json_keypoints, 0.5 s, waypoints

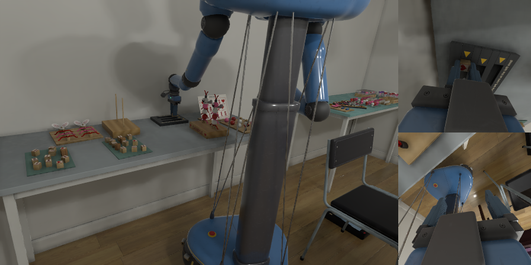R 219 -216 93, 0 0 -100, 0 -100 0, 94. L 640 307 37, -1 0 -100, -94 -34 1, 23. Base. Camera -1032 519 512, 92 -22 -34, -21 -98 6
{"right": {"points": [219.3, -215.8, 212.9, 219.5, -158.6, 93.0, 219.5, -272.6, 92.8]}, "left": {"points": [641.2, 306.9, 157.2, 619.6, 299.4, 37.4, 660.2, 314.0, 36.9]}, "base": [0.0, 0.0, 0.000]}

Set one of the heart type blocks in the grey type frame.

{"right": {"points": [219.4, -215.8, 212.7, 219.6, -158.5, 92.8, 219.6, -272.5, 92.6]}, "left": {"points": [642.1, 303.5, 151.1, 613.7, 293.7, 31.4, 668.3, 313.4, 30.9]}, "base": [0.0, -0.1, 0.000]}
